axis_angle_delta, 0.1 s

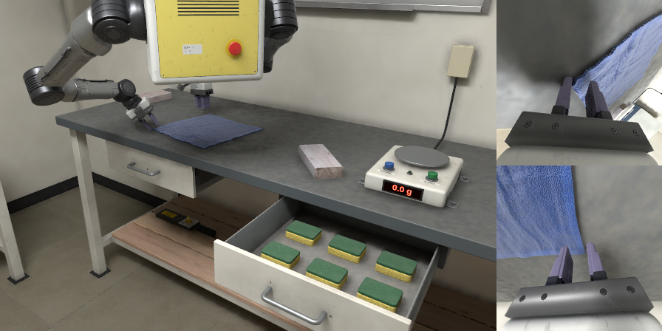R 609 -102 219, -9 -6 -99, 85 51 -11, 26. L 461 134 193, -1 -57 -82, -2 -82 57, 26. Base. Camera -1157 212 700, 88 -26 -40, -28 -96 1

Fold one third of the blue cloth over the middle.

right position: 0.0 0.0 0.0
left position: 0.1 0.9 1.9; rotation: 0.98 -0.07 -0.21 4.7
base: 0.0 0.0 0.0
